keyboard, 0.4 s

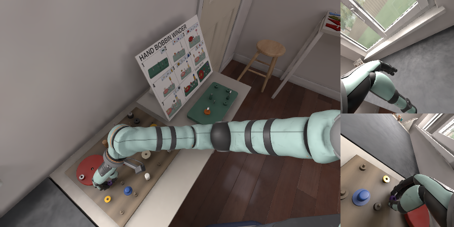R -184 592 160, 0 100 0, -83 0 -56, 10, tips 13 27 104, 20 50 105, 5 50 105. L -112 294 -304, 0 100 0, 100 0 8, 81, tips 13 10 103, 18 -89 104, 3 -90 105. Base. Camera 612, 2 79 61, 100 -3 0

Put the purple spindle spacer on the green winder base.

R> d38 r27 w42 e5 x10
